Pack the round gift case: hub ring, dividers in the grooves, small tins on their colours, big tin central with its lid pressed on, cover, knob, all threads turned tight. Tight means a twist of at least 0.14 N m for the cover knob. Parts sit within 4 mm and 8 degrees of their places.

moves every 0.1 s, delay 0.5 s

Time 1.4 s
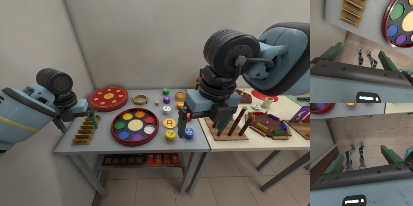C537 R535574309501600499598499519110e609531299 L426603336501600500598499519110e395576271 E489537

hold
B502499499
B506495497
B511489493
B517484490
B523479486
B528474484
B531470481
B534467479
B537466478
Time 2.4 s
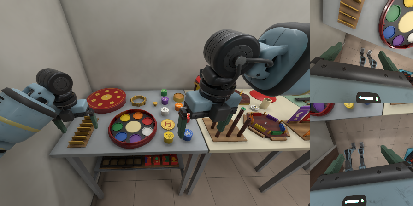C537 R535574309501600500598499519110e610531299 L426603336501600500598499519110e396576271 E489537

B539464477
B540462476
B540462476
B539463477
B538464477
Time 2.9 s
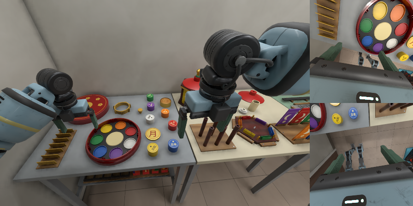C537 R535574309501600500598499519110e609531299 L426603336501600500598499519110e395576271 E489537

B535467479
B532470481
B528474483
B524478486
B519483489
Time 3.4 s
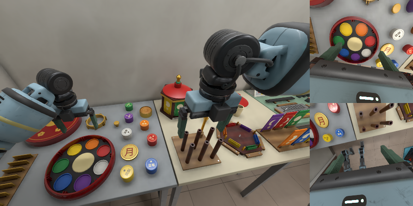C537 R535574309501600499598499519110e609531299 L426603336501600500598499519110e395576271 E489537

B513488492
B507493495
hold
hold
hold
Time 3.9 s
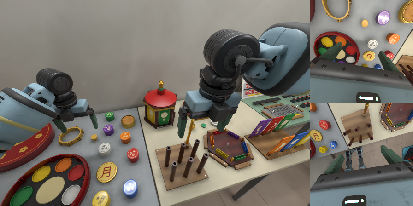C537 R534574308501600499598499519110e609531298 L426603336501600500598500519110e395576270 E489537

hold
hold
hold
hold
hold
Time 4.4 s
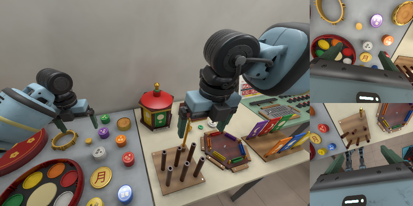C537 R535574309501600500598499519110e610531299 L426603336501600500598499519110e395576271 E489537

E514503
E541508
E576514
E606520
E623524
E623524
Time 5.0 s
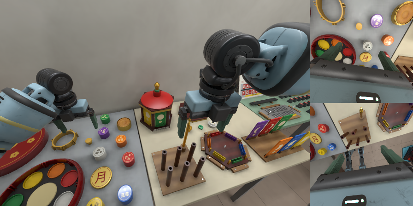C537 R535574309501600499598499519110e610531298 L426603336501600500598499518110e395576271 E489537

E605520
E573514
hold
hold
hold
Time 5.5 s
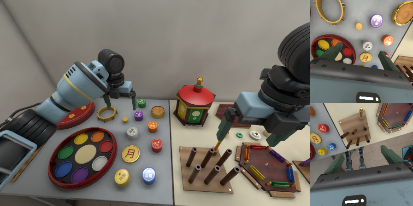C542 R567572286501600499596499473110e629530243 L482601359501600499596499473110e425574315 E516542

hold
hold
hold
hold
hold
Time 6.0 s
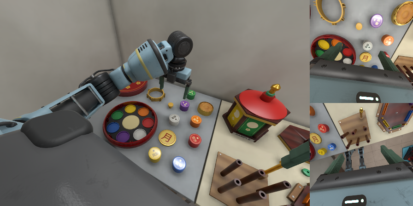C545 R581571263500600499583499444110e627528203 L523600359500600499583499444110e456573335 E534546

L500500500500503500500
L500500501500506500500
L501500502501510500500e498493503
L501500503501514500500
L500500503501518501500e496489504
L499501504500521501500e495487504
L498501505500524501500e493485504
L497502506500526501500e493485504
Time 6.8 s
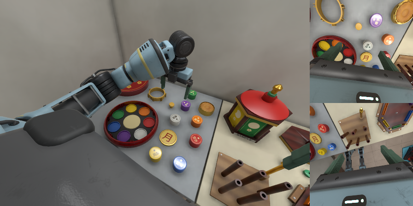C545 R581571263500600499583499444110e627528203 L524600359500600499579499439110e456571335 E534546

L496503507500527501500e492485504
L495503507500527500500e491484504
L493503508500527500500e490483504
L492503509499527501500e491484503
L490503510499527501500e491485503
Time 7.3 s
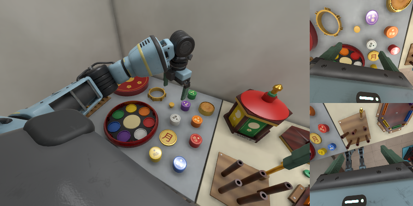C545 R581571263500600499583499444110e627528203 L523600361499600501550501413110e453564338 E534546

L490502511499526500500e490485502
L489502510499523500500e490485501
L490502509500520500500e491487501
L490502509500518499500e491489501
L490502508499516499500e492491501
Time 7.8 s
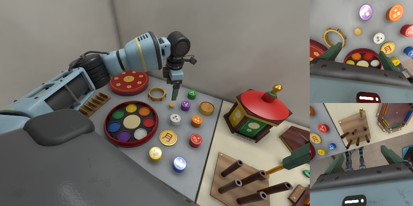C545 R581571263500600499583499444110e627528203 L520602366498600501502501400110e448556339 E534546

L492501507499513500500e494491500
L494502505500510500500e496494500
L496500504500507500500e495496499
hold
L499501501500501500500
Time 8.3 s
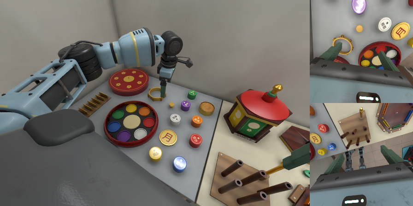C545 R581571263500600499583499444110e627528203 L514603371500600500463500407110e443549340 E534546

hold
hold
R503500498 L496505503500502500460
R508500495 L491510508500505500460
R515500490 L483519515500509500460
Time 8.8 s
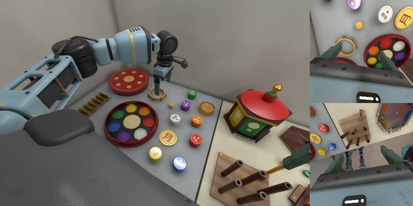C545 R581571263500600499583499444110e627528203 L512604373500600500450500413110e442547340 E534546

R521500486 L477525521500513500460
R528500481 L473529523500515500460
R532500479501500500500 L474528523500514500465
R529500480 L480523518500511500500
R525500483e500504473 L487518512500508500500
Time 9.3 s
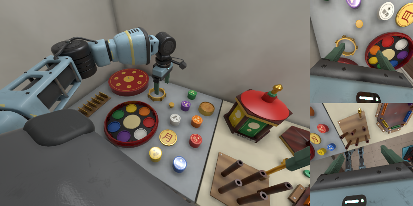C545 R583571262500600499583499444110e627529201 L510606375500600500447500415087e441548340 E534546

R518500488 L493515506
R511500493 L498513502
L500511500e502501500
L501509500
L501505500
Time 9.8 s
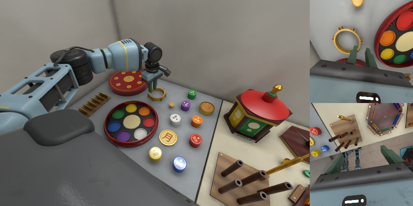C545 R598571251500600500583500444110e630534182 L497620386500600500427500431023e436556339 E534546

L500503500
hold
L499501500
hold
hold
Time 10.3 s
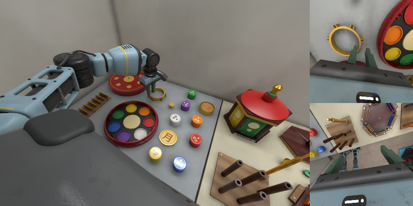C545 R602571249500600500583500444110e630534179 L496627387500600500426500433023e437557339 E534546

L500502502500501500500
L500504503500502500500
L500509503500503500500
L500513503
L500515503500501500500
L500514501
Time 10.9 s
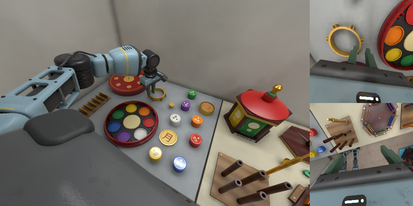C545 R602571249500600500583500444110e630534179 L496627387500600500426500433023e437558339 E534546

L500512500
L500507500
L500503500
hold
hold
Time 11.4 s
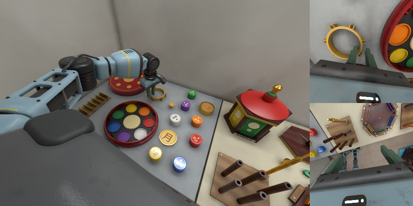C545 R602571249500600500583500444110e630534179 L495633389500600500424500435023e440561339 E534546

L500500500500500500476
hold
hold
hold
hold
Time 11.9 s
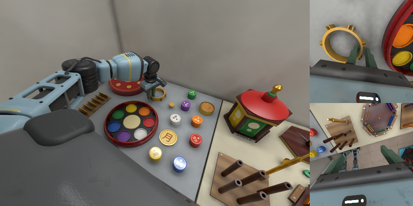C545 R602571249500600500583500444110e630534179 L495636389500600500424500435023e440562339 E534546

hold
L500490500
L499481499
L495473494500501500500
L490473486500503500500
L481481474500505500500e462486497
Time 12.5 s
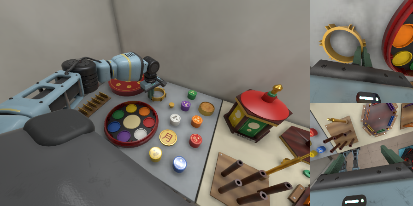C545 R602571249500600500583500444110e630534179 L495636389500600500424500435005e440562339 E534546

L473493462500507500500
L469499456499508500500
L468500454499508500500
L467501454499508500500
L467501454499508500500
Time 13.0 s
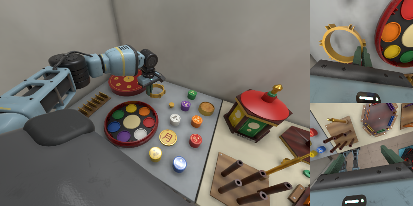C545 R602571249500600500583500444110e629534179 L491624383500600501421500439005e429556338 E534546

L467502453499508500500e459494478
L468502454499508500500e463493477
L473501461500507500500
L478503469500506501500
L487506481
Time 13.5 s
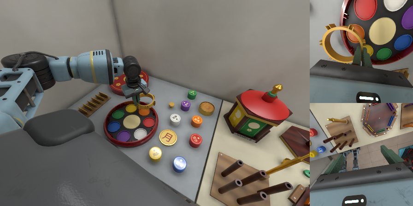C545 R602571249500600500583500444110e629534179 L474624359500600501413501451005e403554330 E534546

L494509491499502500500
L498510498
L500510500
L500508500
L500504501
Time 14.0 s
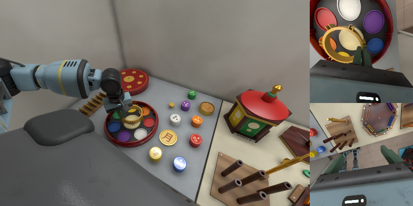C545 R602571249500600500583500444110e630534179 L461625340500600501408500461005e389552320 E534546

L500501501
hold
hold
L500502501
L500504501
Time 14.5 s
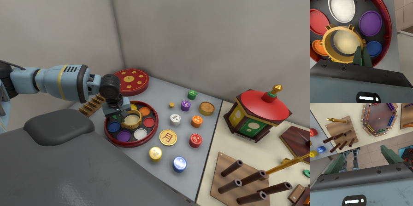C545 R602571249500600500583500444110e630534179 L461630340500600500408500462005e389553320 E534546

L500507501
L499508501
L499508501
L500507501
L501506500
L500503500
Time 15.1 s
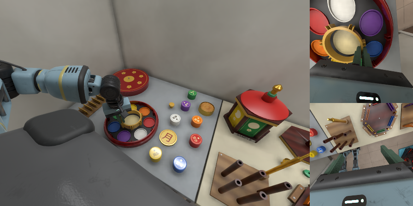C545 R602571249500600500583500444110e630534179 L461631340500600500408500462005e389554320 E534546

L500503500
L500503500500500500512
hold
hold
hold
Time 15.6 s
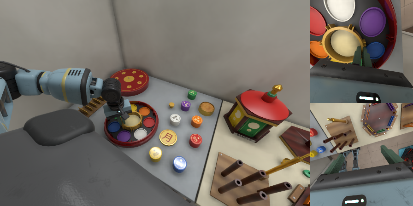C545 R602571249500600500583500444110e630534179 L461634341500600500408500462005e390555321 E534546

hold
hold
hold
L500492500
L499483501500500500503
L495476506500498500500
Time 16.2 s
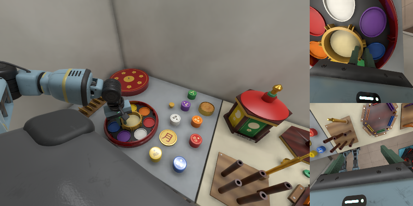C545 R602571249500600500583500444110e630534179 L460635340500600500408500462017e390555321 E534546

L490475512500495500500
L483483524500491500500
L475493535500488500500
L470498541500486500500
L469500541500485500500
L470500541500485500500
